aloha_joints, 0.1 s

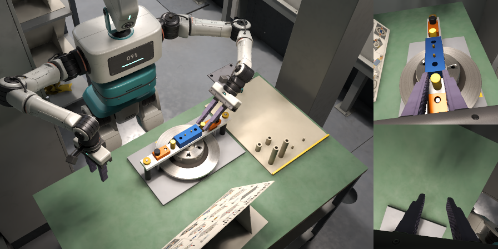R joints 134 49 -126 87 -63 91 103, 484 -331 214, 0 0 -100, -96 -28 0, 45. L joints 83 60 -77 101 -56 62 -52, 480 123 166, 7 -76 -65, -100 -9 -1, 28. Torso joints 373. Base. Camera 1218 -507 1414, -49 37 -79, 56 83 3
[1.441, 1.041, -1.351, 1.762, -0.971, 1.082, -0.904, 0.22, 2.336, 0.853, -2.203, 1.526, -1.099, 1.584, 1.806, 0.35, 0.373, 0.000, 0.000, 0.000]

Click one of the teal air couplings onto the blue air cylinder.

[1.478, 1.038, -1.330, 1.758, -0.958, 1.120, -0.870, 0.22, 2.337, 0.853, -2.203, 1.526, -1.099, 1.584, 1.806, 0.35, 0.373, 0.000, 0.000, 0.000]
